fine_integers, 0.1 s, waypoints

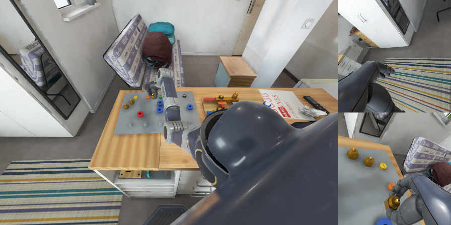R 629 -445 981, 0 -1 -100, 100 -5 0, 23, tips 15 29 124, 24 66 125, 6 66 125, -10 41 57, -21 41 53. L 422 330 1065, 0 0 -100, -100 0 0, 96, tips 15 12 123, 21 -106 124, 4 -106 125, -13 -107 122, -28 -104 102. Base. Head -45 48. Camera 90 -55 1550, 47 -47 -74, -71 -71 0
62946,-44508,98068,22656,21632,-54,2255,1494,2858,12355,2411,6583,12511,627,6643,12497,-950,4116,5740,-2127,4053,5268,42156,32967,106506,22195,-22198,-10,9600,1502,1201,12308,2111,-10567,12423,400,-10621,12530,-1255,-10690,12154,-2815,-10437,10222,0,0,0,-7839,8369

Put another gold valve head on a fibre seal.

60704,-46129,98457,22532,21884,-92,831,1690,4358,11903,2286,5829,12318,583,5989,12227,-962,4125,5707,-2085,4045,5277,42151,32954,106519,22203,-22204,-3,9600,1502,1199,12308,2110,-10567,12423,399,-10620,12530,-1255,-10691,12154,-2815,-10437,10222,7,5,0,-7709,8326
